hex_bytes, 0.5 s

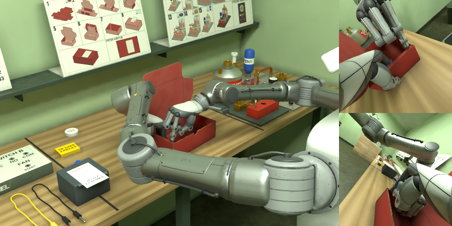R -6 691 1255, -44 86 -25, -74 -51 -44, 0, tips 23 48 87, 22 50 134, 7 47 80, -11 43 72. L -66 755 1301, -3 100 -2, -82 -4 -56, 3, tips 17 -40 134, 22 -61 134, 6 -58 134, -11 -55 131. Base. Camera 1573, -1 43 90, 100 2 0

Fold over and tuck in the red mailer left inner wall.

6D45D346E81B7FB813FFF8008008007F08648348008008008008008008048007FB800800800FFF7F17FA7F57FD7FA80F8008008008018137FC800800800
